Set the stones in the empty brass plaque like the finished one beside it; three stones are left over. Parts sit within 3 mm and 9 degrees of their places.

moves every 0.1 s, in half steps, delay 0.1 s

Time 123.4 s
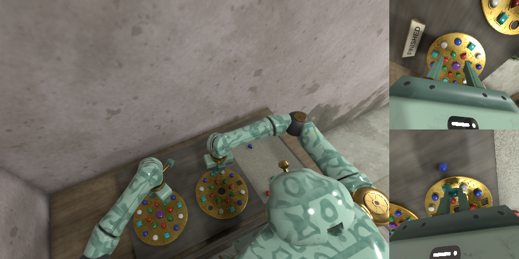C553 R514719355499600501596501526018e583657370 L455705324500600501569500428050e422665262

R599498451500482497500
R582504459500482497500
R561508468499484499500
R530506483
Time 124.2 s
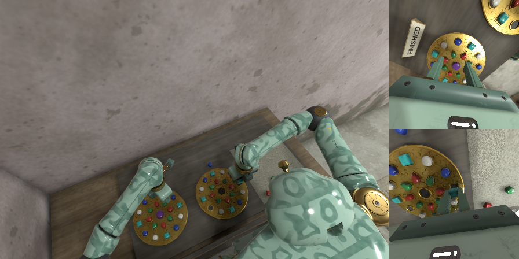C553 R535720344499600500591500540018e600655374 L455705324500600501569501428050e422665262

R501512501
R501520499
R501524499
R500520500
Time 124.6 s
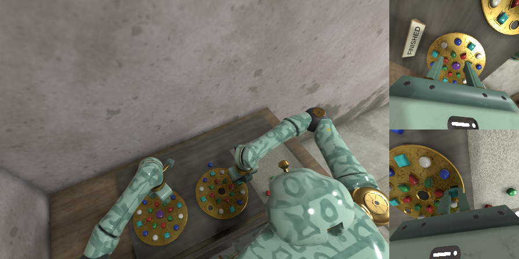C553 R535723344500600500591500540018e600658375 L455705324500600501569501428050e422665262

R500514500
R500508500500500500510
R501504499500500500509
hold
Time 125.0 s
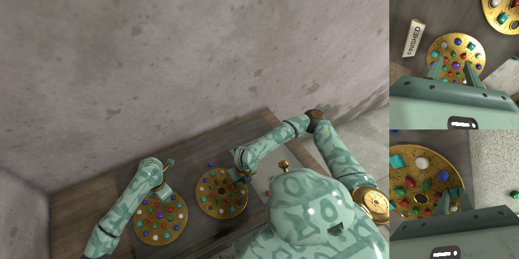C553 R535726345500600500591500540027e600660375 L455705324500600501569501428050e422665262

hold
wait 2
R500494500 L500494497
R501480499e497460491 L500480497e503478497
R500464497e498424483 L501464499e507454493
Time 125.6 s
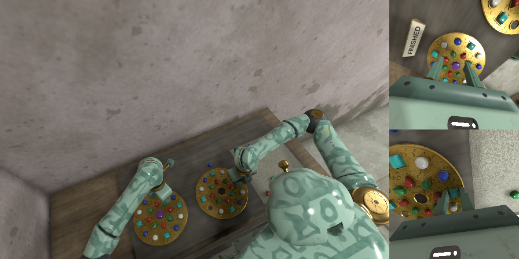C553 R535724345500600500592500540027e600657374 L455704324500600500569500428050e422663261

R500448497503500500500e498408477 L503448497e509436492
R502442496e501410477 L502442496501500501500e509434492
R500444500e502416479 L500444500e509438495
R500454500e503434480 L500452500e509448495
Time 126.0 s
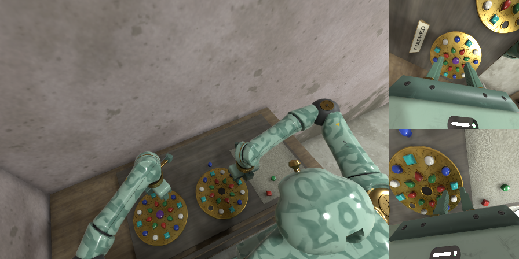C553 R535713344500600501592500540027e600638369 L455692324499600501569501428050e424650260

R501458499e502442482 L500458500e509452495
R501458499e502440482 L500458500e509450495
R500464500e501444483 L500464500e509454497
R499474501497500500500e496454484 L500476500499500499500e509462497
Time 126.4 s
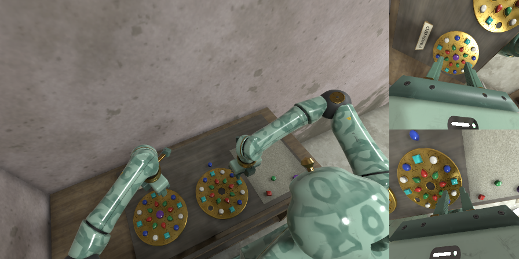C553 R535705344500600501592500540027e600628367 L455685324500600501569501428050e425642259

Re496470490 Le506476497
R501498499 L500498500
R501502499
hold
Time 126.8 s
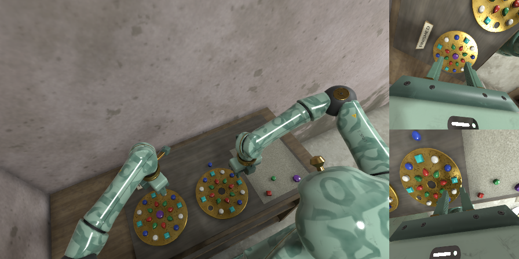C553 R535704345500600500592500540027e600622364 L455683324500600500569500428050e426637259

hold
R518498499501494501515 L515504510500494500480
R540500501500490500500 L532514528500488500500
R563508506500488500500 L549526544500484503500
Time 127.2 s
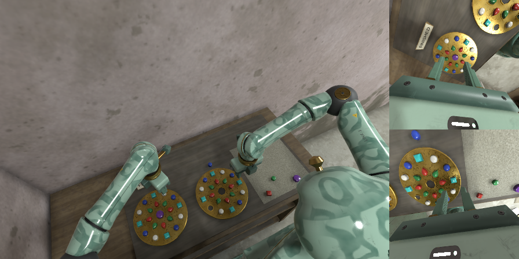C553 R539704344500600500590500544042e603622365 L458685327500600500572500431030e427637262

R578514507500488500500 L559536554500484503500
R588520506501486499500 L566546559500484500500
R590522506501486499500 L570550563501484499500
R590524506500488500500 L570552563503486500500
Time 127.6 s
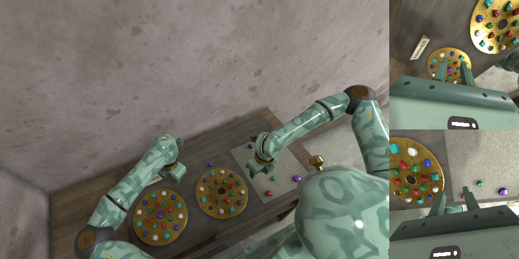C553 R556707346500600500585500552042e620625366 L471694339500600500580500440030e433640278

R590526506500488500500 L569552562501486501500
R592526507501488499500 L569554562500486500500
R590526506501488499500 L567554563501484499500
R589528504501488499500 L566556562503484500500
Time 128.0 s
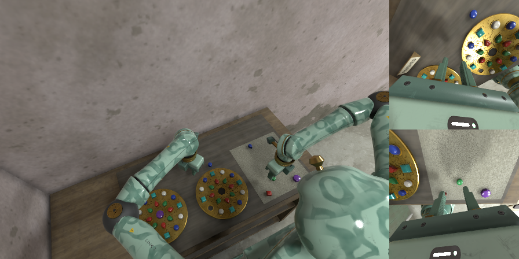C553 R573712347499600500581500559042e635629363 L484704350499600499585500447030e442645290

R589530504500486500500 L564556560503484500500
R586530507500486500500 L563556559503486500500
R579530506501488499500 L559552554503486500500
R562528505501488499500e561532454 L547546544501486501500
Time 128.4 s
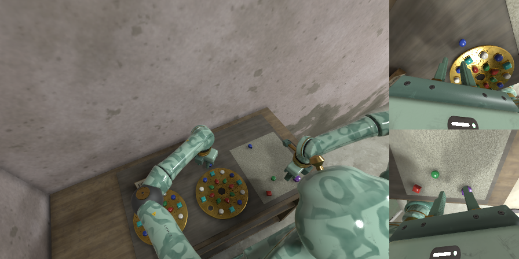C553 R593720348499600500574501567042e660636352 L499717364499600499591500458030e460653304

R545522502501488499500e545526463 L533536529501486501500
R525512501 L518520516501490499500
L504506504501496499500
hold
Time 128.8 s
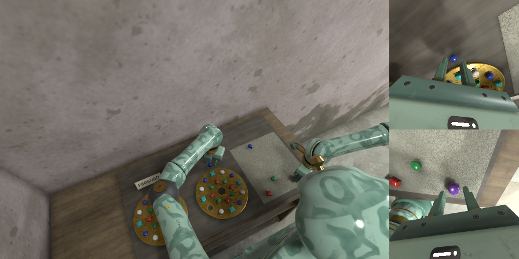C553 R599723348499600501570500571042e666640346 L504722368500600499594500465030e466656308

R500500500499500499500
R500500500
R500498500500500500500
hold
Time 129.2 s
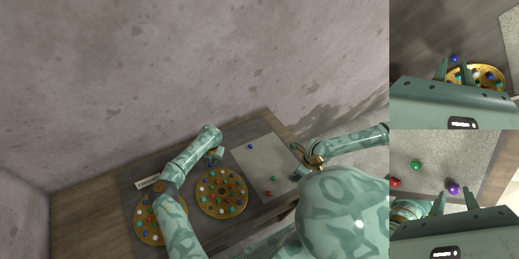C553 R599723348500600500570500571042e666639347 L503722368499600500593500465030e466656307

hold
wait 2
L499498499
hold
hold
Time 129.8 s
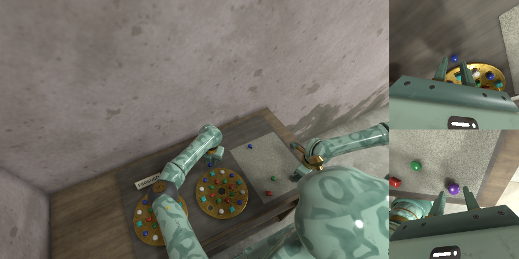C553 R599723348500600500570500571042e666639347 L503722368499600500594500465030e466656307

L500500500
L500506500
L501518501
L501526501
L500524500
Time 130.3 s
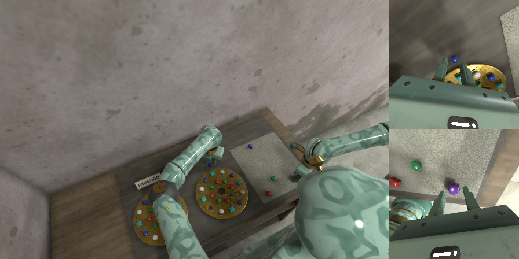C553 R599723348500600500570500571042e666639347 L503725368499600499594500465030e467658307

L501516499
hold
L501502499
hold
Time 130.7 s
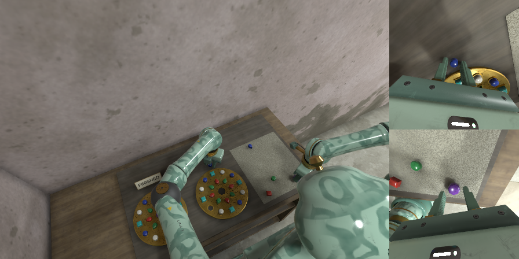C553 R599723348500600500570500571042e666639347 L503727368499600499593500465030e468659307

L499500499501500499470
hold
L500498500500500500500
hold
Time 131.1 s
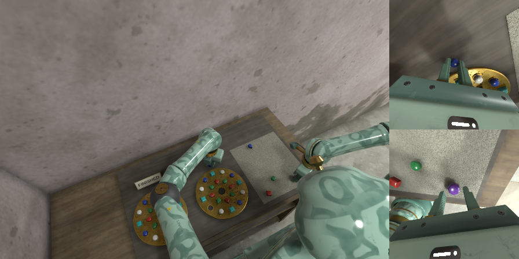C553 R599723348500600500570500571042e666639347 L503728368500600500594500465018e467660307

L500488500
L499468499
L499456487
L500458465
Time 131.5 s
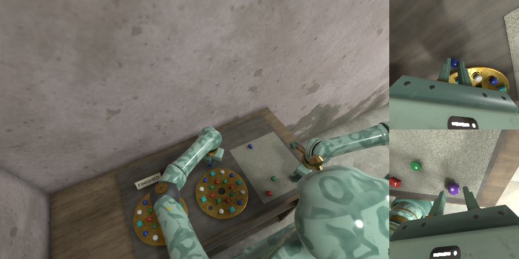C553 R599723348500600500570500571042e666639347 L503723368500600500593500465018e466657307

L498470439
L499482416
L499492405
L498496401
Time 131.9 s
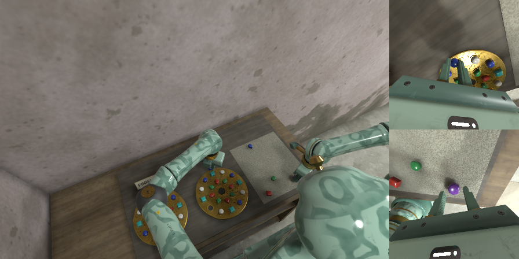C553 R599723348500600500570500571042e666639347 L503718355499600501593501464018e454654300

L498498398
L498498398
L498498401
L498500404
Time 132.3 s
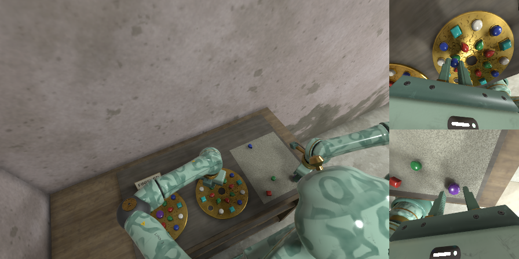C553 R599723348500600500570500571042e666639347 L502717335499600501593501464018e444652291

L499502414e470506459
L499506432
L500508456
L501506480
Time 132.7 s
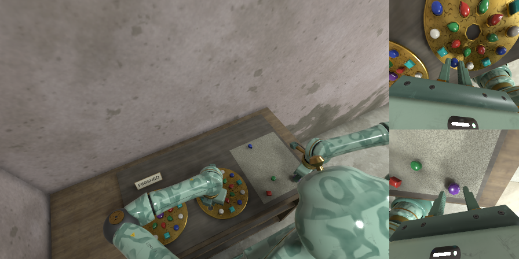C553 R599723348500600500570500571042e666639347 L502718319499600500593501465018e439653284

R500500500
hold
L500498500
L500506500
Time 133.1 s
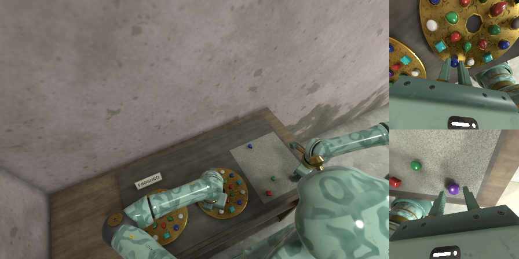C553 R599723348500600500570500571042e666639347 L502719317499600500593501464018e439653284

L500518500
R500506500 L500524500
R500516497 L500522500
R500524497 L500518500
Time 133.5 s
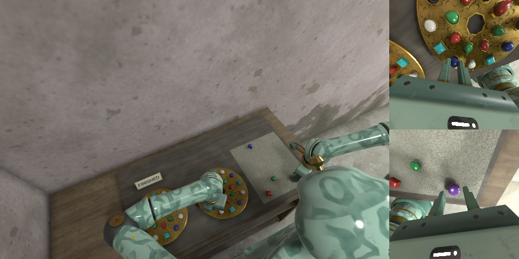C553 R599724348500600500570500571042e665640347 L502723318499600500593501465018e440656284

R500524497 L500514500
R501516499
hold
R500500500
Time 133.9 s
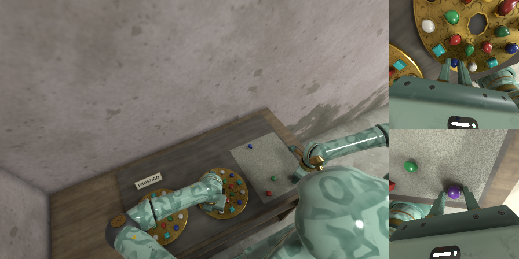C553 R599728348500600500570500571042e664641348 L502725318499600500593501464018e440657283

hold
R500500500500500500460 L500500497500500500510
R500500500500500500460 L500500497500500500509
R501498499500500500465 L500500500
hold
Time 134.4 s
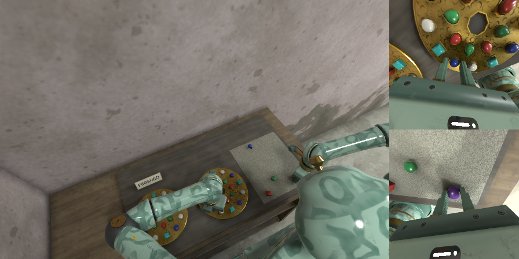C553 R599728348500600500570500571029e664642348 L501725317499600500593501464027e440657283

R500490500 L500490500
R499474499 L501474499
R483466497500498500500 L496464498500500500523
R455472490500492500500 L486470497
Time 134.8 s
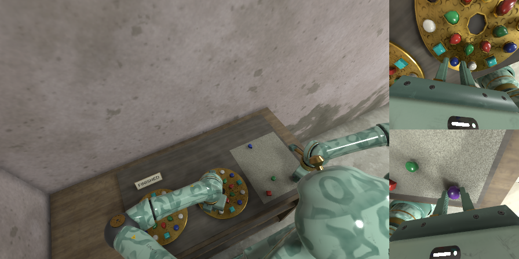C553 R599725348500600500570500571029e664640348 L502721318499600500593501464027e439654284

R423480487500486500500 L473474498
R402486483500486500500 L463476496
R390488479500486500500 L461476496
R386490478499486501500 L461476493
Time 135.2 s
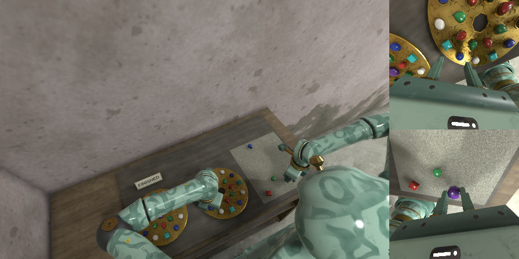C553 R582721345500600500564499577029e644638361 L496716317499600500593500464050e435650278

R386490481499486501500 L459478494
R386492481499486501500 L459478494
R388494479500484503500 L458478496
R388494479500486503500 L458478493
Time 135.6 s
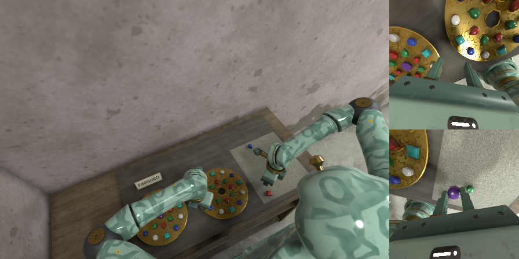C553 R558719342501600500555500583029e617638367 L487711316500600500593500464050e431647271

R389494481500486503500 L458480493
R387496482500486500500 L459480494
R387498482500486500500 L458482496
R390500482500486503500 L458484496
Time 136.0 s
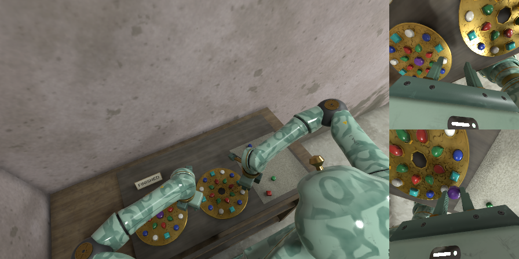C553 R535719338501600500547500588029e593639365 L478707315500600500593500464050e428644263

R407504486500486503500 L462488494
R427506489500486503500 L472492496
R454506494501488501500 L483496497
L493498498
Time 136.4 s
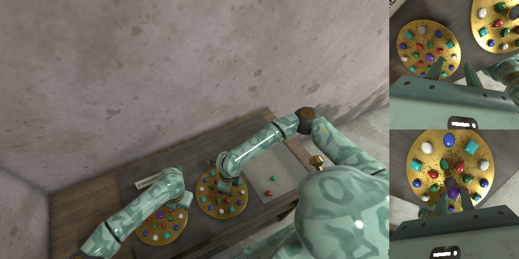C553 R518719336500600500538500592029e582641361 L471705314500600500593500464050e426643259

R497500503
hold
hold
hold
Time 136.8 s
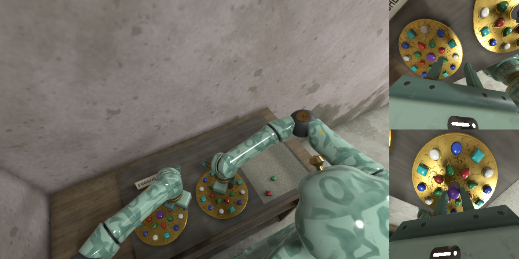C553 R515720336500600500536500593029e580642360 L470705314499600500593500464050e426643258

hold
R503500500
hold
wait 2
R501510501
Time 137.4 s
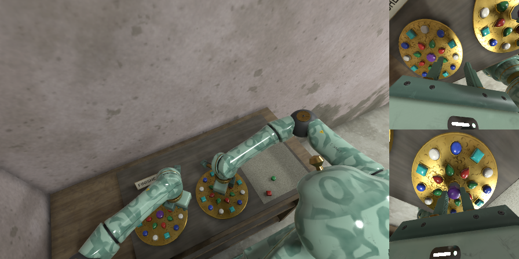C553 R515720336500600500536500593029e580642360 L470705314499600500593500464050e426643258

R501520501
R501524499
R501520499
R501514499
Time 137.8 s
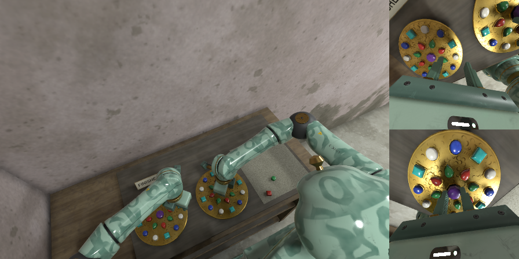C553 R516725336500600500536500593029e580645359 L470705314499600500593500464050e426643258

R500510500500500500510
R500506500500500500509
hold
R501498499
